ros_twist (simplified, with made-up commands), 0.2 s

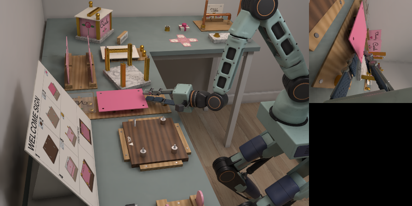R 568 -163 47, 76 -60 -26, 32 0 95, 24. Base. Camera 823 893 761, -21 -80 -57, -97 21 6

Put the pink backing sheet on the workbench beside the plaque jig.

twist: {linear: {x: 0.055, y: -0.038, z: -0.017}, angular: {x: -0.04, y: -0.06, z: 0.02}}
gripper: {position: 0.024}
cmd_vel: {linear: {x: 0.000, y: 0.000}, angular: {z: 0.00}}
